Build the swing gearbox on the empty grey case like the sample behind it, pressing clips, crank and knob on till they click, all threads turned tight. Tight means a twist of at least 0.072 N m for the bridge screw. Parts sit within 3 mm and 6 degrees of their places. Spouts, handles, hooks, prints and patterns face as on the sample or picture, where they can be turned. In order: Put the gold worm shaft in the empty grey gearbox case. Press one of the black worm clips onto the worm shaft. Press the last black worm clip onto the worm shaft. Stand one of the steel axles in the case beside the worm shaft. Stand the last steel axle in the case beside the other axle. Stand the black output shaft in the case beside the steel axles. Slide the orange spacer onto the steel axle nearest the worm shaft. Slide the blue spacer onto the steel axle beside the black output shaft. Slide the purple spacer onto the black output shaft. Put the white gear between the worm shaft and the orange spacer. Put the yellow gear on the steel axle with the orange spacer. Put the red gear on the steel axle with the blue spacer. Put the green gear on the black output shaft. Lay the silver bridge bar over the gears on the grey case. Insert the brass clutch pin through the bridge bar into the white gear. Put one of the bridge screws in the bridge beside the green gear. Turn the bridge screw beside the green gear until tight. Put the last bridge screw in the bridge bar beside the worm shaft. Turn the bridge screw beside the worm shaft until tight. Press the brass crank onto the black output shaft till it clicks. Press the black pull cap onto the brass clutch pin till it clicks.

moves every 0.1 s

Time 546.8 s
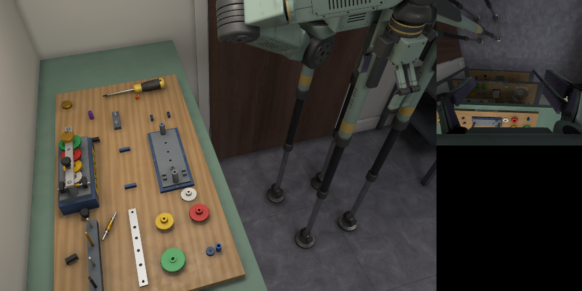C548 R594631415500600500533500406120e514603439

hold
B502502500
B509508500
B518516500
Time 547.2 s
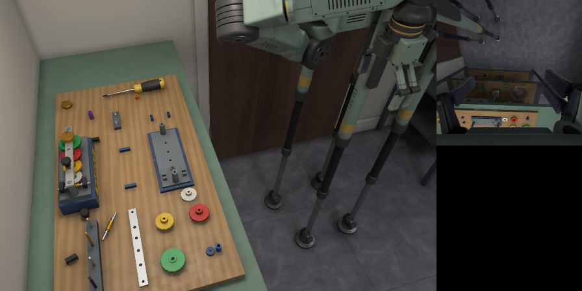C548 R593630413500600499533500406120e513603438

B526524500
B533531500
B538536500
B541538500
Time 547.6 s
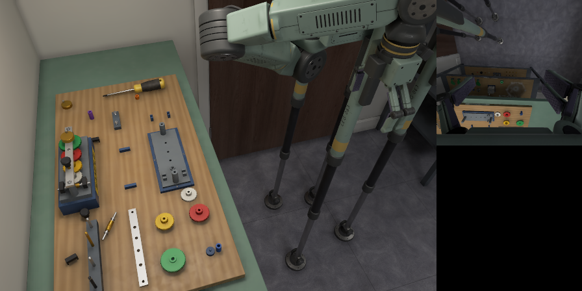C548 R584631395500600500533500406120e504603422

B542539500
B542539500
B538535500
B533531500
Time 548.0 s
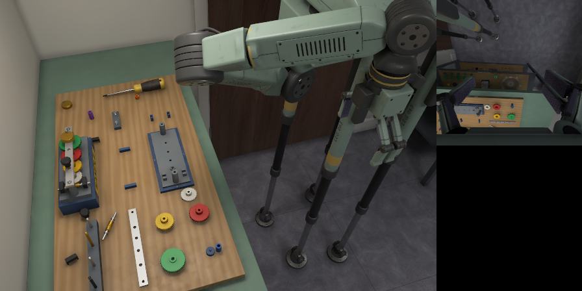C548 R573631374500600500533500406120e493603401

B527526500
B519518500
B510509500
hold
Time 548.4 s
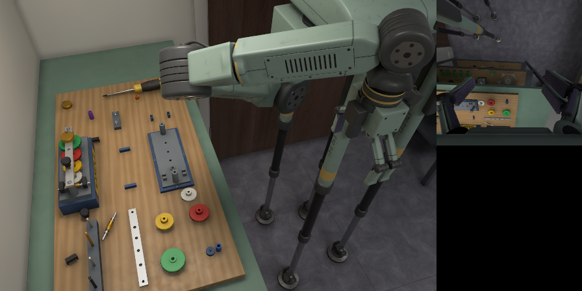C548 R568631366500600500533500406120e488603390

hold
hold
hold
hold
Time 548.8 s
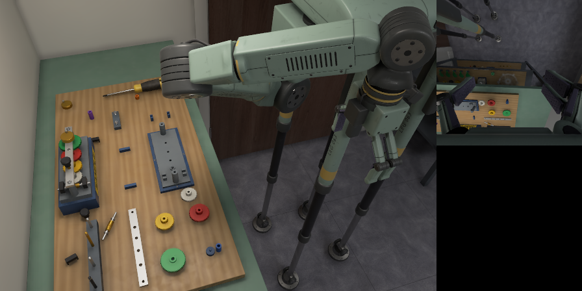C548 R569631366500600500533500406120e488603391

hold
R494500500500502500500
R485500499500504500468
R470500499500508500500
R458500499500512500500
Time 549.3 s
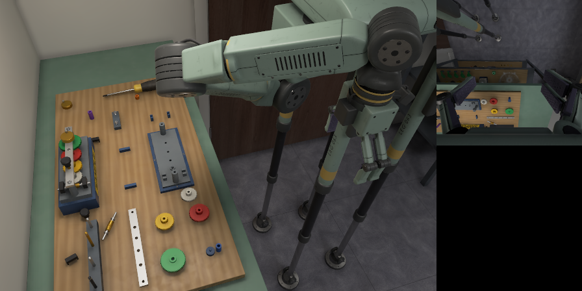C548 R562631366500600500528500404116e484604394

R446500498500516500500
R439500498500518500500
R436500498500518500500e472512544
R436500498500518501500e478503551
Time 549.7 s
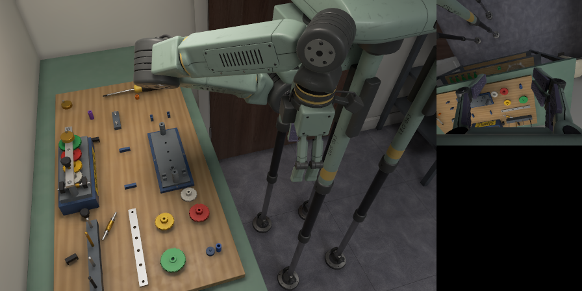C548 R538631365501600499503499400088e470611410

R434500498501519501500e484498553
R435501498501518501500e490495551
R434505497500518501500e492502543
R438511497500518501500e495502537
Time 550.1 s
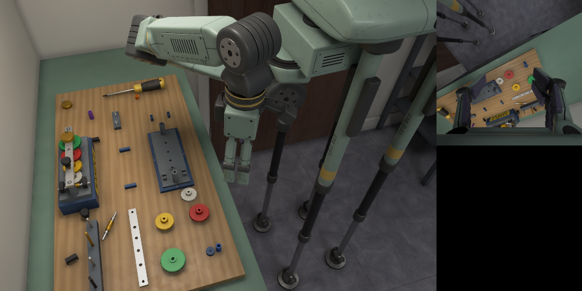C548 R511631363501600500477500403088e465611430

R442521498500517501500e496503535
R451526498500514501500e496506527
R464523499500510501500
R479515498499506501500
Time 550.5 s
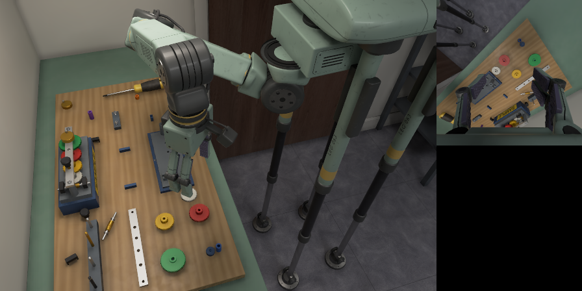C548 R490641363501600501457501410088e462614442

R491508499499503501500
hold
hold
hold
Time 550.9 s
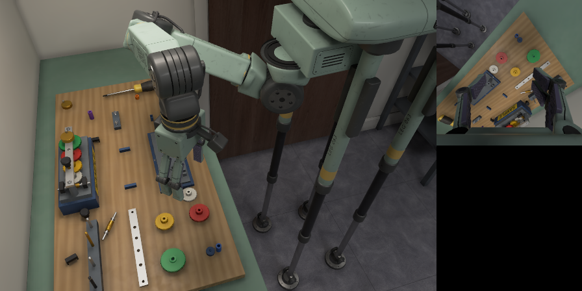C548 R487643362500600500454500411088e462615443

hold
hold
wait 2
R495499500500504500500
R488499500500510500460
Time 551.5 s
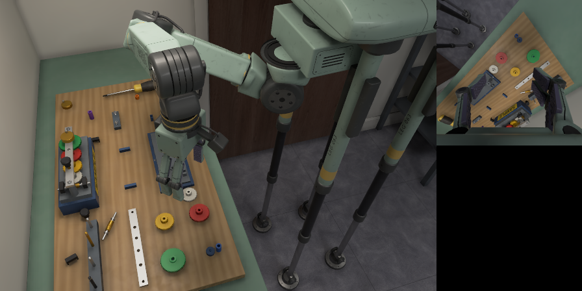C548 R487643362500600500453500412088e462615443

R476500501500519500460
R464502501500528500460
R452507502500538500460
R446513502500543500460
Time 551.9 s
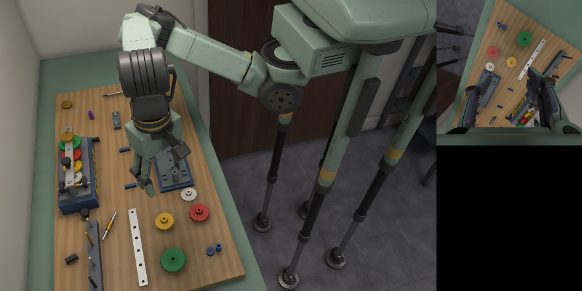C548 R473644363500600500423500436065e463613447

R442523502500546500460
R440533502500547501460
R448540502500541501500
R457543501500534501500
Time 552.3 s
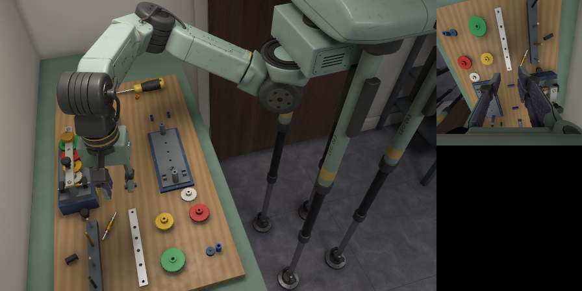C548 R449656363501600500400501496029e462615450

R471543501500524501500
R482542500500515501500
R492540500
R498535500
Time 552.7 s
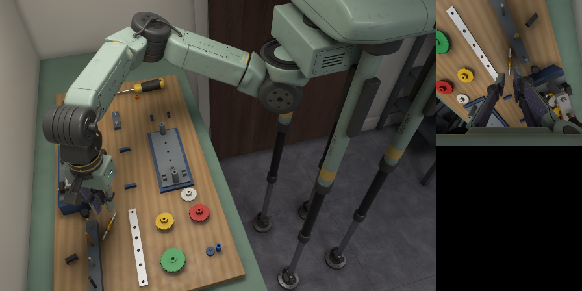C548 R440673363500600501402500521017e460622451

R501526500
R501516500
R500507500
hold
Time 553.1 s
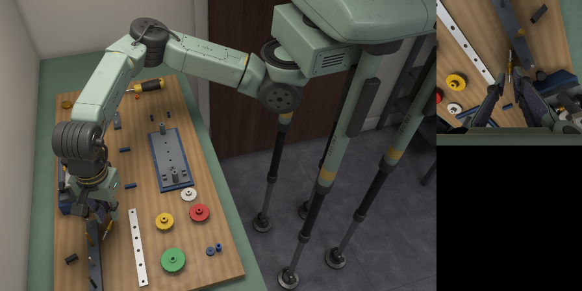C548 R440681363500600500402500520017e459625452

hold
hold
R500503500500501500500
R500506500
R499511500
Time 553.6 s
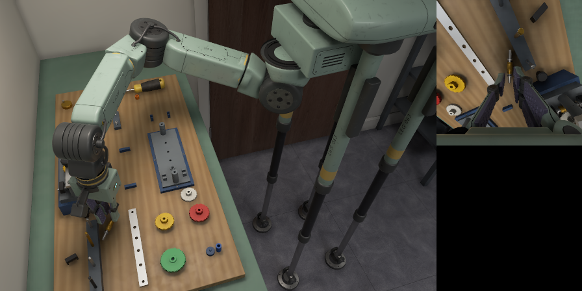C548 R440683363500600500402500521017e459626452

R499514500499501500500
R500512500
R500508501500500500500
R500504500
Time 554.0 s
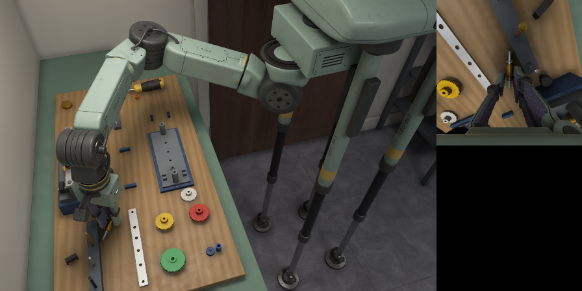C548 R440687364500600500402500522017e458628452

R500503500500500500484
hold
hold
hold
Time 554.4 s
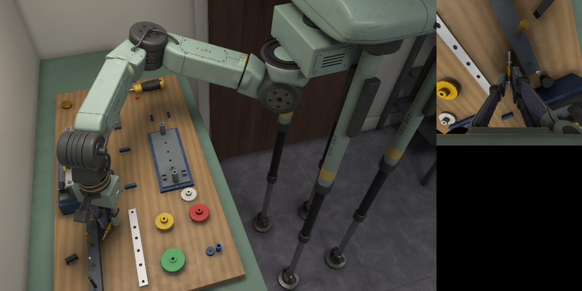C548 R440688364500600500402500522010e458629452

hold
hold
hold
hold
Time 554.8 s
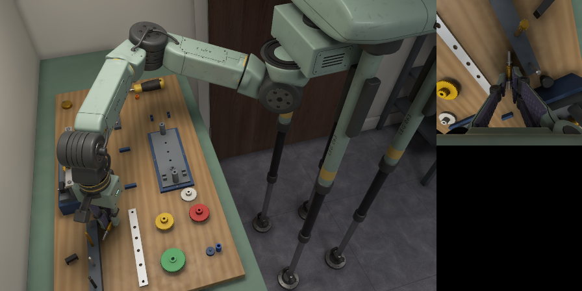C548 R440688364500600500402500522010e458629452

R500499500
R500495501500499500500
R501490502500496500500
R502492505500489500500
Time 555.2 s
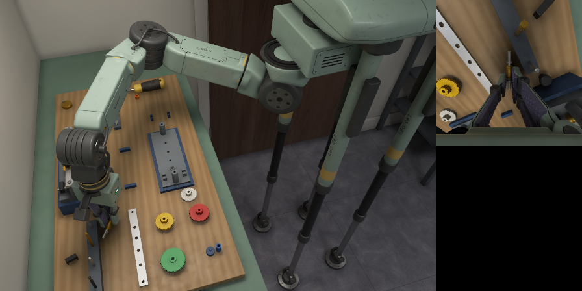C548 R440686364500600500402500519010e458628453

R503496508500483500500
R503502508500484500500
R502505507500487499500
R501505504
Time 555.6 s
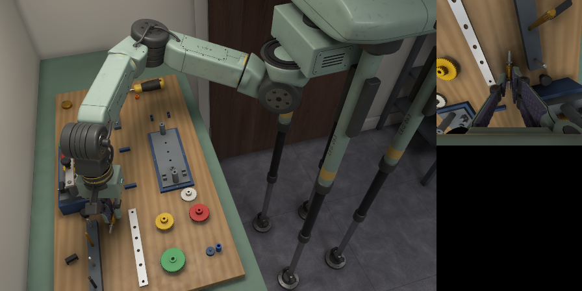C548 R441686367500600500400500500010e458629456

hold
hold
hold
R500500500500499501500
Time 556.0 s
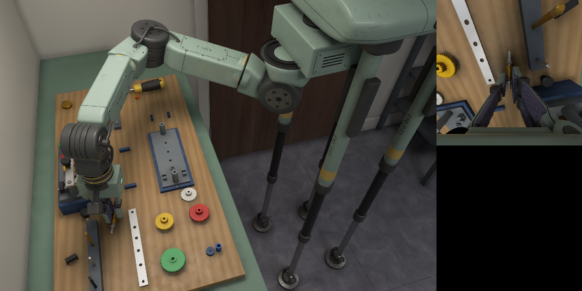C548 R441687368500600500400500496010e458629456

R499501500
R499502500
R499504500
hold
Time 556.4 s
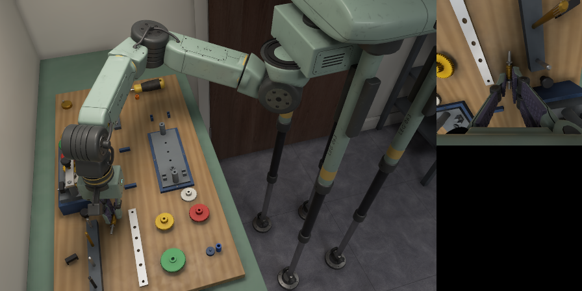C548 R441688368500600500400500495010e458630456

R500502500
hold
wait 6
R500500500500500500510
R500500500500500500507
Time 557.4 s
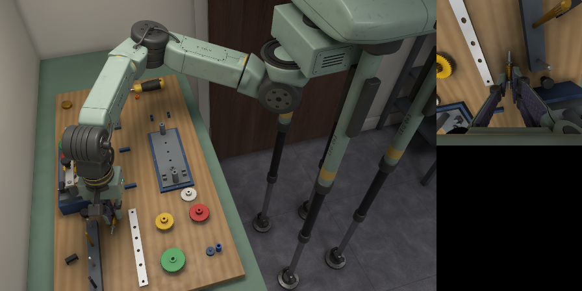C548 R441688368500600500400500495010e458630456

hold
hold
R500496500
R500490500
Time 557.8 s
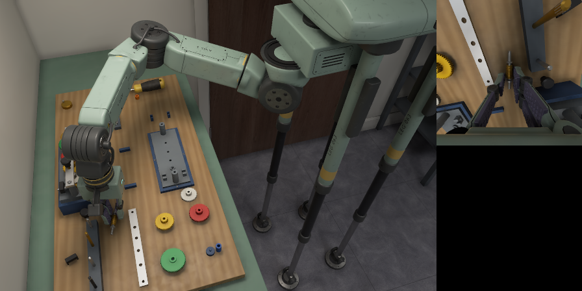C548 R441688368500600500400500495017e458630456

R500480500
R500468500
R500464500500504500540
R500468499500509500540
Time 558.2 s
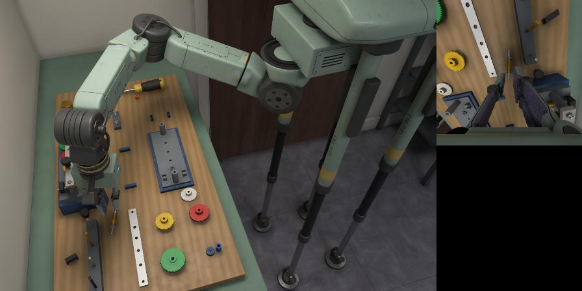C548 R441676368500600500400500497017e460624456

R501479498500519500540
R501490498500531500540
R502498498501541500540
R502500497500547500540e503491497
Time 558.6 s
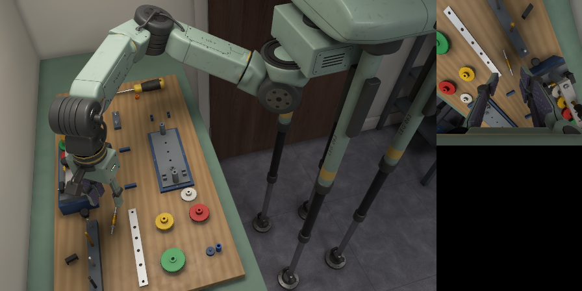C548 R441670367500600500407499537047e462618454

R502500496500551500540e499501497
R502501497500552500532e499502499
R502507497500549500500
R502515497500546500500e497507499
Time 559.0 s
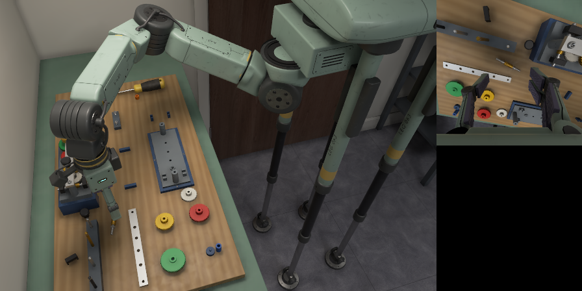C548 R442671365499600500456500590082e462617453

R502523497500537500500e494517500
R501531498500525500500
R501529499500514500500
R500520500
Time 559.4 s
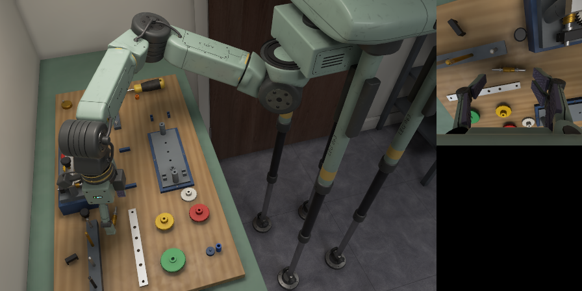C548 R442682365500600500494499600088e460623453

R500511500
hold
hold
hold
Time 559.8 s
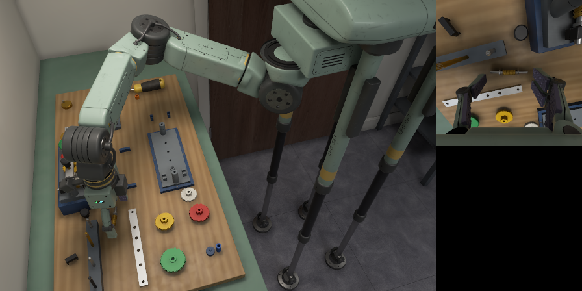C548 R442685365500600500495500600088e459625453

R499503500499502500500
R499506499
R499508500
R500507500
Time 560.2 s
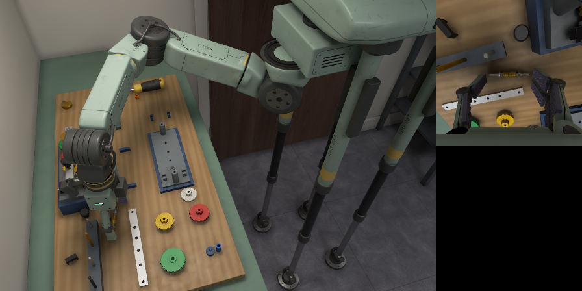C548 R442688364500600499496500600088e459626454

R500505500
R500503500500501500481
hold
R500500500500500500500
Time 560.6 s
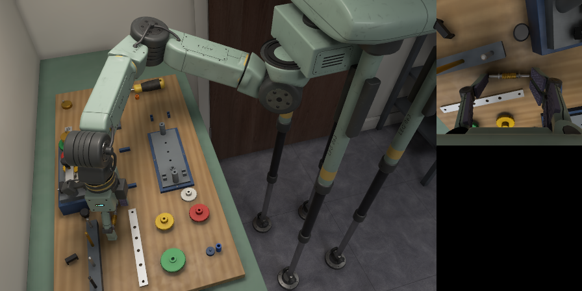C548 R442689364500600500497500600078e459626454

hold
hold
hold
hold
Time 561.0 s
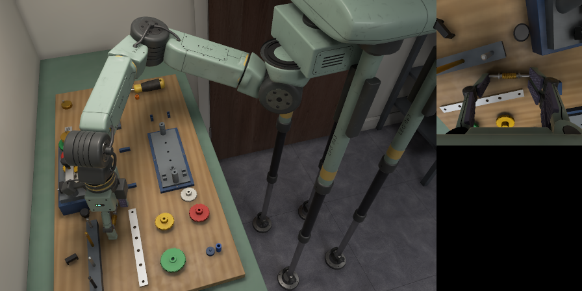C548 R442689364500600500497500600075e459626454

R500500500500500500490
R500499500
R500494500
R501486500500499500500
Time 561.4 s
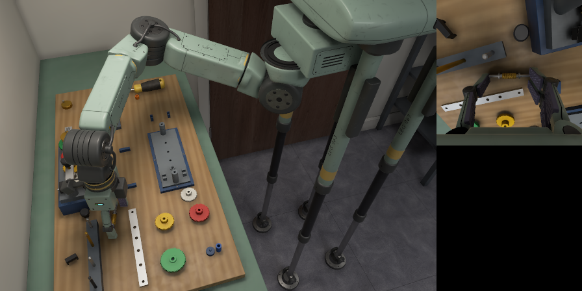C548 R442687364500600499497501600075e459626454

R503473503500495500500
R507462508500488500500
R514455515500477500500
R520455522500467500500
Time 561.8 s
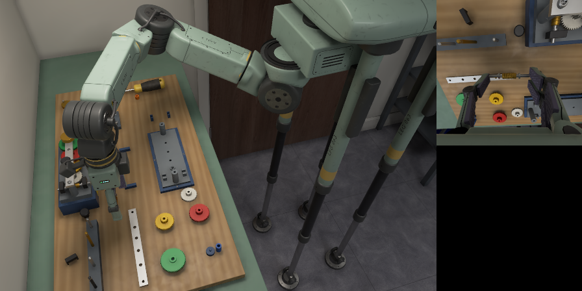C548 R446671369499600499473501596075e461620457

R526460527501458500500
R529467530501452500500e506502526
R530480531501450500500
R530492532501450499500
